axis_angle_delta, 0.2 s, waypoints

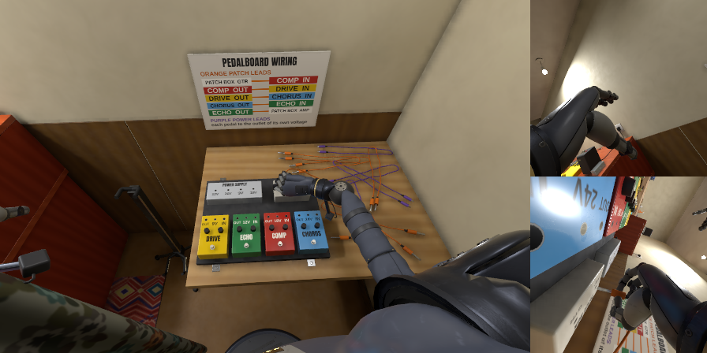R 575 -290 103, 93 0 -36, 1 100 4, 2, tips 18 34 106, 20 57 109, 7 45 63, -10 43 55, -22 42 51. L 521 285 436, 87 0 -50, -50 0 -87, 96, tips 15 12 123, 21 -106 124, 4 -106 125, -13 -107 122, -28 -104 102. Base. Head -23 51. Camera 120 -30 748, 58 -25 -77, -40 -92 0

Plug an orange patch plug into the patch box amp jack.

right position: 0.1 0.0 -0.3; gripper: 0.0; thumb: 0.2 0.9 -0.4; index: 0.1 -1.0 -0.6; middle: 0.0 0.0 -0.1; ring: 0.0 0.0 0.0; little: 0.0 0.0 0.0
left position: 0.0 0.0 0.0
